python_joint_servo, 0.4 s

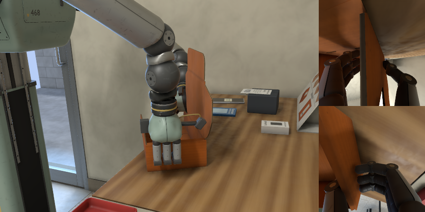R joints 93 22 -126 85 -53 8 -141, 549 -140 784, -2 5 -100, 44 -90 -5, 8, tips 0 -46 144, 23 -20 112, 0 -20 112, -23 -20 112. L joints 48 56 -82 97 -24 16 -55, 514 109 800, 21 -81 -55, 98 17 13, 52, tips 0 34 145, 23 -35 146, 0 -36 146, -23 -36 146. Torso joints 735. Base. Camera 793 -760 1135, -36 89 -28, 93 37 -5
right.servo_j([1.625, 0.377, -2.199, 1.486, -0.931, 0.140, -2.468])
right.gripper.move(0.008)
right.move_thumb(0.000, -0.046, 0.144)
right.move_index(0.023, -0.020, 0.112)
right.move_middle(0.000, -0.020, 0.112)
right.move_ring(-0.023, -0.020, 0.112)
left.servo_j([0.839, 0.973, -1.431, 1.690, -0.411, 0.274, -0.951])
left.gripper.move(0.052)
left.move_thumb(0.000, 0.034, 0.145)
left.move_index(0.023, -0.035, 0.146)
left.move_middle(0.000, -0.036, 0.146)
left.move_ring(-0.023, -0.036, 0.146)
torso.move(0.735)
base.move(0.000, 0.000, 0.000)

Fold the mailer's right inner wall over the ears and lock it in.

right.servo_j([1.637, 0.366, -2.209, 1.481, -0.956, 0.129, -2.463])
right.gripper.move(0.000)
right.move_thumb(0.000, -0.044, 0.143)
right.move_index(0.023, -0.018, 0.115)
right.move_middle(0.000, -0.018, 0.114)
right.move_ring(-0.023, -0.018, 0.115)
left.servo_j([0.822, 0.961, -1.446, 1.674, -0.399, 0.263, -0.983])
left.gripper.move(0.038)
left.move_thumb(0.000, 0.026, 0.144)
left.move_index(0.023, -0.043, 0.148)
left.move_middle(0.000, -0.036, 0.147)
left.move_ring(-0.023, -0.036, 0.147)
torso.move(0.734)
base.move(0.000, 0.000, 0.001)
